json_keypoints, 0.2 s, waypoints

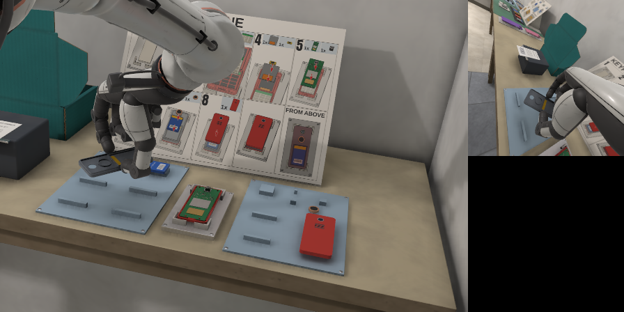R 588 38 68, 5 12 -99, 66 74 13, 24, tips 23 34 155, 24 96 157, 9 63 94, -14 59 84, -31 58 76. Base. Camera -205 -249 486, 90 11 -42, 17 -98 10
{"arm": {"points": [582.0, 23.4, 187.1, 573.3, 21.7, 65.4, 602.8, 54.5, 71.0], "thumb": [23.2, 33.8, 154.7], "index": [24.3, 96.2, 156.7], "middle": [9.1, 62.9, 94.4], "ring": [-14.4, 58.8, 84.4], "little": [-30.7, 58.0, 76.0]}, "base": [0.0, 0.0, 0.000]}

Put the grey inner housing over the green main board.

{"arm": {"points": [577.6, 9.5, 187.5, 575.4, 14.4, 66.7, 600.4, 28.9, 70.4], "thumb": [23.4, 37.7, 153.7], "index": [24.8, 92.4, 155.5], "middle": [9.1, 63.0, 94.4], "ring": [-14.7, 59.2, 84.3], "little": [-30.0, 58.0, 75.7]}, "base": [0.1, 0.0, 0.000]}
